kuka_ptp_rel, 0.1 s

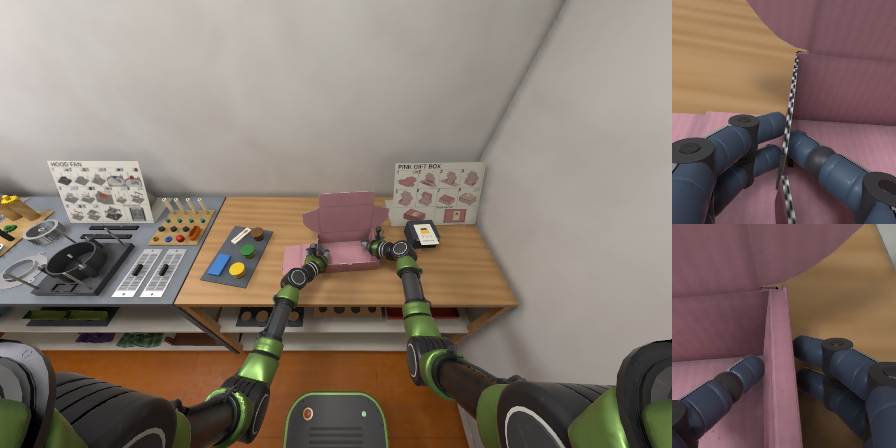R joints 2 17 71 55 -57 44, 732 -162 36, 78 4 -62, 8 -100 4, 17, tips 0 -21 146, 12 13 147, -12 13 147. L joints -11 3 83 59 -32 44, 675 81 51, 90 4 -44, 5 -100 1, 0, tips 0 9 145, 12 -6 147, -12 -7 146. Torso joints 654. Base. Head 0 48. Camera 108 1 838, 67 0 -74, 0 -100 0

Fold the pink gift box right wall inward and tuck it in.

R: GRIP(12.0)
R: SET_index({index_x 0.0, index_y -1.3, index_z 0.0})
R: SET_middle({middle_x 0.0, middle_y -1.3, middle_z 0.0})
